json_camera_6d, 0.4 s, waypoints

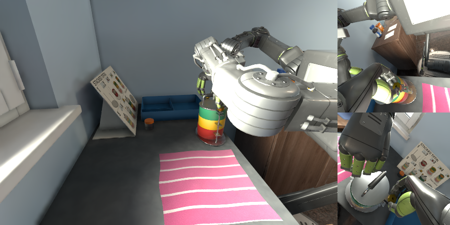R 184 -86 777, 6 91 42, -96 17 -22, 20, tips 13 30 124, 21 65 125, 3 66 126, -12 61 122, -27 62 109. L 203 -31 641, -2 93 38, -75 23 -62, 13, tips 17 -34 123, 21 -63 125, 3 -62 125, -13 -58 122, -28 -60 110. Base. Camera 420, -1 -91 -41
{"right": {"position": [0.184, -0.086, 0.777], "rotation": [0.273, 0.387, -0.881, -0.960, 0.167, -0.224], "gripper": 0.020, "thumb": [0.013, 0.030, 0.124], "index": [0.021, 0.065, 0.125], "middle": [0.003, 0.066, 0.126], "ring": [-0.012, 0.061, 0.122], "little": [-0.027, 0.062, 0.109]}, "left": {"position": [0.203, -0.031, 0.641], "rotation": [0.660, 0.298, -0.689, -0.751, 0.234, -0.618], "gripper": 0.013, "thumb": [0.017, -0.034, 0.123], "index": [0.021, -0.063, 0.125], "middle": [0.003, -0.062, 0.125], "ring": [-0.013, -0.058, 0.122], "little": [-0.028, -0.060, 0.110]}, "base": [0.000, 0.000, 0.000]}

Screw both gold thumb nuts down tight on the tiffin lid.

{"right": {"position": [0.183, -0.086, 0.778], "rotation": [-0.491, 0.362, -0.792, -0.869, -0.145, 0.473], "gripper": 0.005, "thumb": [0.018, 0.041, 0.121], "index": [0.021, 0.059, 0.123], "middle": [0.004, 0.061, 0.124], "ring": [-0.012, 0.061, 0.121], "little": [-0.027, 0.062, 0.109]}, "left": {"position": [0.201, -0.029, 0.642], "rotation": [-0.099, 0.412, -0.906, -0.995, -0.067, 0.078], "gripper": 0.000, "thumb": [0.015, -0.038, 0.122], "index": [0.021, -0.060, 0.124], "middle": [0.004, -0.060, 0.124], "ring": [-0.013, -0.057, 0.122], "little": [-0.028, -0.060, 0.110]}, "base": [0.000, 0.000, 0.001]}
